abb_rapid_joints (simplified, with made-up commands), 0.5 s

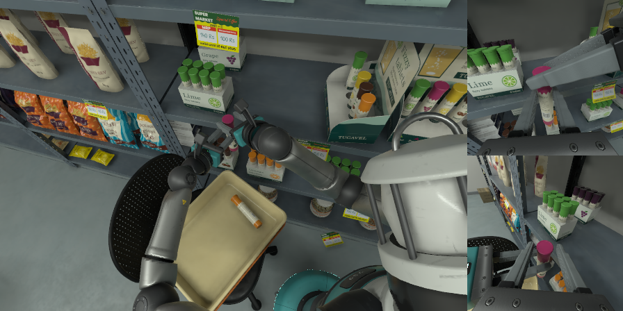R joints 45 -2 -35 104 -5 -89 -150, 562 27 1027, 87 11 -49, 13 -99 1, 47. L joints 56 43 -58 91 -80 29 -36, 563 31 981, 53 -79 -29, -83 -56 0, 29. Torso joints 200. Camera 105 174 1600, 51 -15 -85, -46 -88 -11
T_ROB_R: MoveAbsJ [44.8,-2.1,-35.4,104.2,-5.3,-88.7,-150.5], v10, fine, tool0;
T_ROB_R: g_MoveTo 46.8;
T_ROB_L: MoveAbsJ [55.6,43.3,-57.6,91.1,-79.5,29.2,-36.4], v10, fine, tool0;
T_ROB_L: g_MoveTo 28.7;
Set_torso [200.4];

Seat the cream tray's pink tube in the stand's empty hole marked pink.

T_ROB_R: MoveAbsJ [44.8,-2.1,-35.3,104.1,-5.3,-88.5,-150.5], v10, fine, tool0;
T_ROB_R: g_MoveTo 40.8;
T_ROB_L: g_MoveTo 23.7;
